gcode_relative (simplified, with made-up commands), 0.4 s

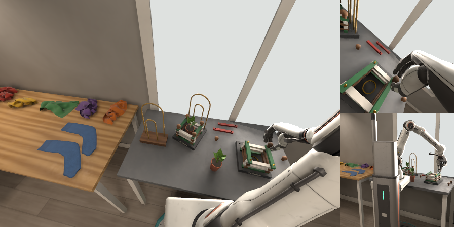R 459 -380 145, 0 0 -100, 100 -1 0, 29, tips 21 41 176, 33 92 178, 9 91 177, -14 57 94, -30 55 84. Base. Camera 22 159 792, 71 3 -70, 4 -100 0

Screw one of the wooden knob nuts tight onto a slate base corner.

G91 G1 X-1.1 Y-3.2 Z0.5 A-0.2 B0.0 C41.8 S29.3
M100 (middle) 0.0 1.3 0.1
